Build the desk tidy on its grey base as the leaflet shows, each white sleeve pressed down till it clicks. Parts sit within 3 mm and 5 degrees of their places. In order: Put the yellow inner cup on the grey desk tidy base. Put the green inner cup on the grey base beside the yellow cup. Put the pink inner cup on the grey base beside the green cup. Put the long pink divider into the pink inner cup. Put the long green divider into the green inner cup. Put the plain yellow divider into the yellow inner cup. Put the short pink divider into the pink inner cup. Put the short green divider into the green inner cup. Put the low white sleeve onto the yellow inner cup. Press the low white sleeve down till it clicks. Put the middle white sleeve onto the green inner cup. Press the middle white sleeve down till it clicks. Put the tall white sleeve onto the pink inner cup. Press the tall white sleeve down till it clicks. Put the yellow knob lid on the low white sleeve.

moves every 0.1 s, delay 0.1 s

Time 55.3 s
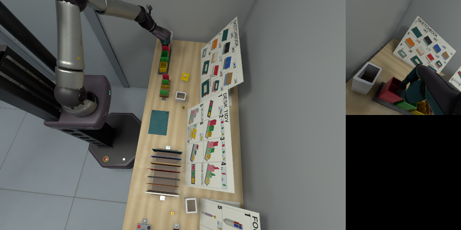C570 R489694443510599501598490481000t515534625i516552626m507545565r490542558l478541552e410591391

hold
hold
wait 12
R499489499
R499479497500501500500
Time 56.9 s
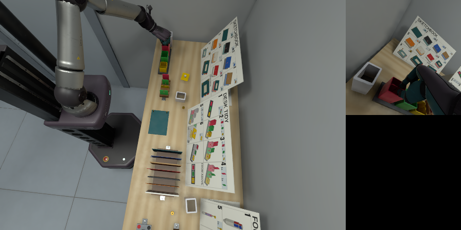C570 R489694443510599501598490481000t515534625i516552626m507545565r490542558l478541552e410591391

R499472487501506500500
R498473476501512501500t500499500i499508500m500499503r500500502l500500502
R498482465501518501500t500498500i499510500m500499505r500498503l500500503
R497491459501522501500i499507499m500499507r500497504l500500503
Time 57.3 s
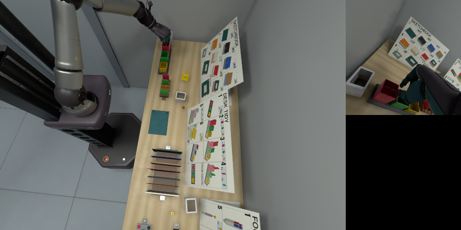C570 R488686438510599501596491473002t515533625i516556626m507544566r490542559l478541553e409587387

R497498456501524501500r500498504l501498504
R498501455501524502500m500499503r500500502
R498502455501524502500m500500502r500500502l500500502
R498502455501524502500r500500502l500500502
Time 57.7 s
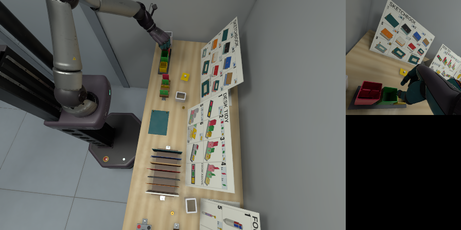C570 R487685423508600500584493447005t515532625i515561625m507543573r490539563l478540558e408583384

R498502454500524502500m500501501
R498502454500524502500r500501502
R498502455501524501500
R497502455501524501500
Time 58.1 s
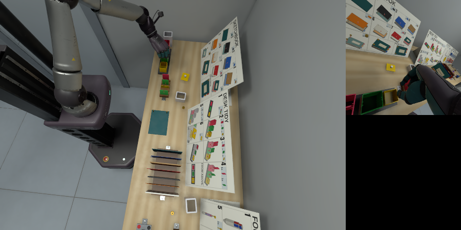C570 R487686410506600499569495428006t515532625i515562625m507544574r490540565l478540559e409582382

R497502455501524501500
R497502454501524502500
R498502454501524502500
R498502454501524502500
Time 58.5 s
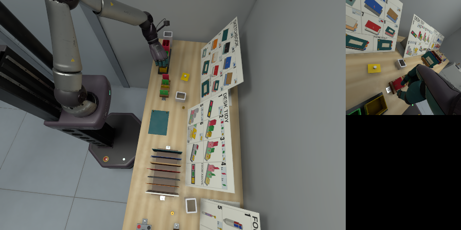C570 R486687395505600499548497412006t515532625i515562625m507544574r490540566l478540559e410581380

R498502455501524502500e513497491
R497502455501524502500
R498501454501524502500
R497502454501524501500
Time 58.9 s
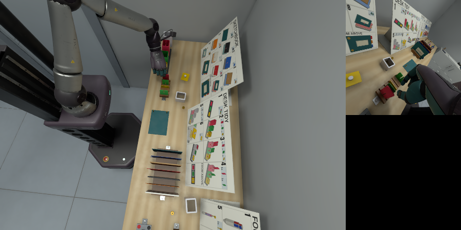C570 R485688381502600499522499403006t515532625i515562625m507544574r490540566l478540559e414580377

R497507455501524501500
R497512458501523501500
R498519467500517501500
R499523479500511501500
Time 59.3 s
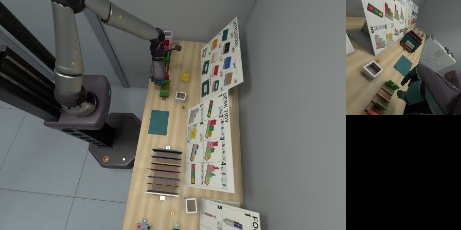C570 R484691367501600500496500400006t515532625i515562625m507544574r490540566l478540559e418580375

R499519490
R499512495
hold
R499502499
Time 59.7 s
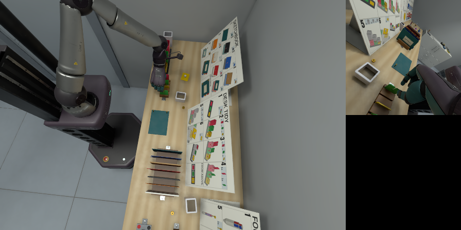C570 R484697363500600500489500401006t515532625i515562625m507544574r490540566l478540559e423583377

hold
hold
hold
R498505499
R497511500
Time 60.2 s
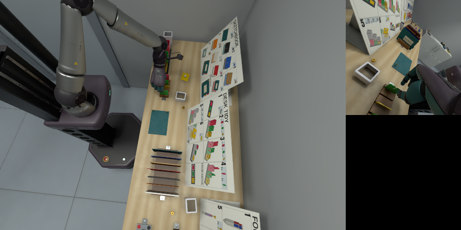C570 R484697363500600500489500401006t515532625i515562625m507544574r490540566l478540559e423583377

R497516500
R497516499
R498512499
hold
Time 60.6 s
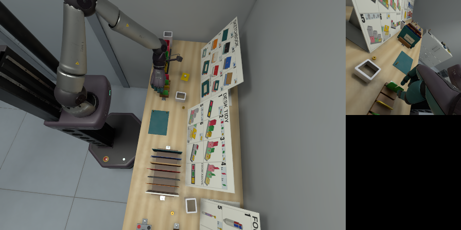C570 R483701364500600500489500401006t515532625i515562625m507544574r490540566l478540559e424585379

hold
Rt500507499i501495500
hold
Rt500506500i501495500
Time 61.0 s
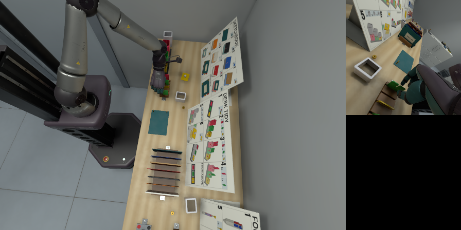C570 R483703364500600500489500401004t515533625i515561626m507544574r490540566l478540559e425586380

Rt500504500i501495500
Rt499503500i500495500
Ri500495500
Rt500504498i500496498r500500499
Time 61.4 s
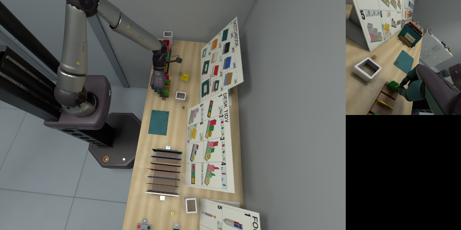C570 R483703364500600500489500401000t515540625i516555626m507544574r490540566l478540559e425586380

Rt501507497i501493497m500500497r500500497l501500498
R499498499t501508497i501495497
R500489499t501511497i501495498m500500497r500500497l501500497
R500477500m500500497r500500497
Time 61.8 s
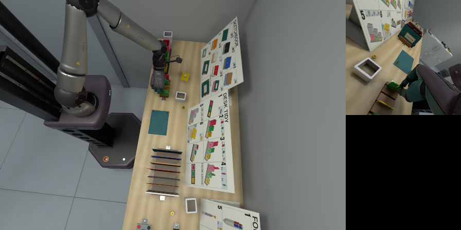C570 R483703364500600500489500401000t515538624i517551625m507544571r490540564l479540558e425586380

R500461503500497500500m500500497l500500498
R499450508500494500500t501511497m500500497r500500497l500500498
R499447517500488500500
R499451525500483499500m500500497r500501498l500501498
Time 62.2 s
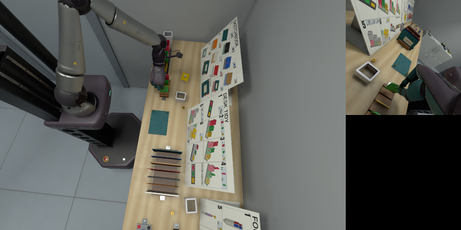C570 R484693365500600500492500400000t515539625i517551625m507544568r490540560l479540555e420581376

R499462531499479499500
R499473534499477498500
R499483534499476498500t502511497r500501499l500501499
R500489535500476498500
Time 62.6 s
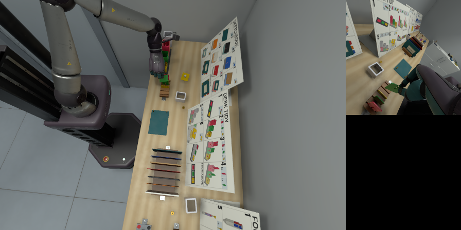C570 R484680374501600499513499401000t515539625i517551625m507544565r490541559l478541553e413575371

R500494535500476498500
R500497535500476498500
R499500535500476498500
R499501535500476498500
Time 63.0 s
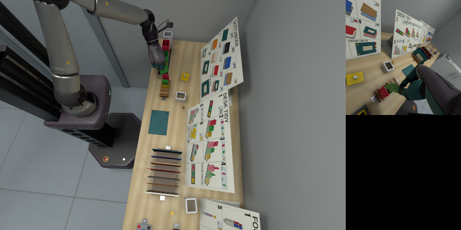C570 R484677385503600500539498408000t515539625i517551625m507544565r490541558l478542552e409574371

R500501535500476498500
R500501535500476498500
R500501535500476499500
R499501534500476499500
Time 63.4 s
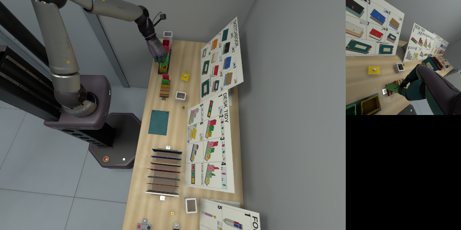C570 R485677397505600500562497422000t515539625i517551625m507544565r490541558l478542552e407574372

R500502534500476498500
R499502534500476498500
R500502535500476498500
R500501535500476498500
